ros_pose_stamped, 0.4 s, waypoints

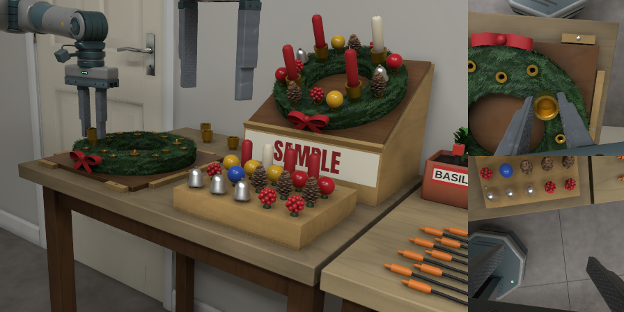R 456 -394 269, 0 0 -100, 0 -100 0, 128. L 498 176 78, 0 0 -100, -48 88 0, 35. Base. Camera 37 -976 358, 60 76 -26, 79 -61 4
right_pose: {position: {x: 0.4563, y: -0.3935, z: 0.2688}, orientation: {x: -1.000, y: 0.000, z: 0.001, w: 0.001}}
right_gripper: {position: 0.1280}
left_pose: {position: {x: 0.4979, y: 0.1758, z: 0.0781}, orientation: {x: -0.246, y: 0.969, z: 0.000, w: 0.002}}
left_gripper: {position: 0.0347}
base: {forward: 0.0000, left: 0.0000, turn_left: 0.000}

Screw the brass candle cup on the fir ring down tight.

right_pose: {position: {x: 0.4561, y: -0.3939, z: 0.2685}, orientation: {x: -1.000, y: 0.000, z: 0.001, w: 0.001}}
left_pose: {position: {x: 0.4984, y: 0.1757, z: 0.0782}, orientation: {x: 0.291, y: 0.957, z: -0.001, w: 0.002}}
left_gripper: {position: 0.0248}
